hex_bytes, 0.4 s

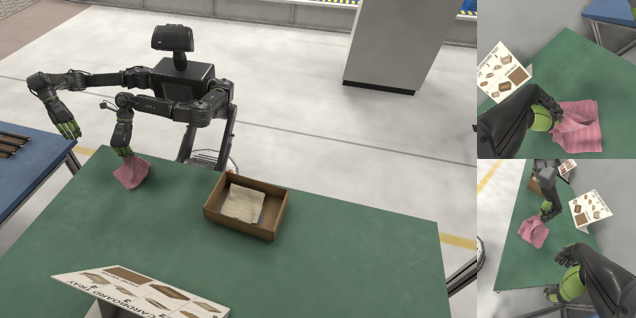R -710 834 954, 0 100 0, 68 0 -73, 59, tips 15 10 125, 21 84 126, 4 84 126, -12 85 121, -27 87 109. L -494 893 873, 2 100 0, 26 0 97, 0, tips 13 -40 125, 20 -52 126, 4 -51 126, -12 -47 122, -28 -49 109. Base. Camera 1014, -1 73 68, 100 2 0

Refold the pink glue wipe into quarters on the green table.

8008008008008008006118008008008008008008008008008008008008008008005E87C07227FE9CD861FFF800800800800800800800800800800800800800800800800800800
